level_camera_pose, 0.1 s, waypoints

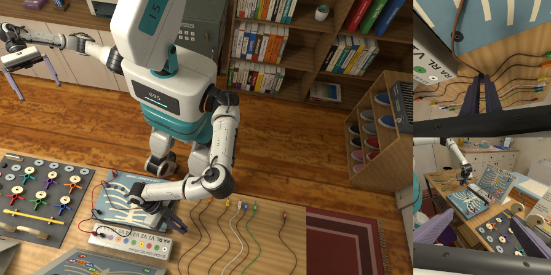R -630 793 710, 50 44 -74, -83 0 -56, 128. L -72 1088 258, 55 79 -28, 44 1 90, 11. Base. Camera 1145, 2 84 53, 100 -2 0
R343698428550544426417500444128 L482772314555579472544501590011 B500500500

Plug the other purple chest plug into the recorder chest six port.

L480766314558577472544500590000
